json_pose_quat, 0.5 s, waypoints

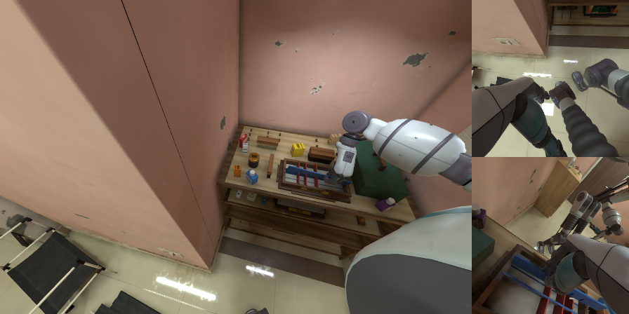R 421 -573 861, 21 1 -98, -78 60 -17, 0, tips 21 48 152, 33 66 155, 9 67 154. L 74 143 673, -78 -5 -63, -63 -3 78, 119, tips 21 14 152, 30 -130 154, 6 -130 154. Base. Camera 169 -28 1477, 62 -24 -75, -36 -93 0
{"right": {"position": [0.421, -0.573, 0.861], "rotation": [0.097, -0.443, 0.890, -0.045], "gripper": 0.000, "thumb": [0.021, 0.048, 0.152], "index": [0.033, 0.066, 0.155], "middle": [0.009, 0.067, 0.154]}, "left": {"position": [0.074, 0.143, 0.673], "rotation": [0.315, 0.654, -0.622, -0.294], "gripper": 0.119, "thumb": [0.021, 0.014, 0.152], "index": [0.030, -0.130, 0.154], "middle": [0.006, -0.130, 0.154]}, "base": [0.000, 0.000, 0.000]}

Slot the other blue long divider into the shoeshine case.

{"right": {"position": [0.419, -0.570, 0.859], "rotation": [0.088, -0.442, 0.892, -0.023], "thumb": [0.023, 0.070, 0.144], "index": [0.031, 0.054, 0.150], "middle": [0.008, 0.058, 0.149]}, "left": {"position": [0.074, 0.144, 0.673], "rotation": [0.316, 0.653, -0.623, -0.293]}, "base": [-0.001, 0.001, 0.000]}
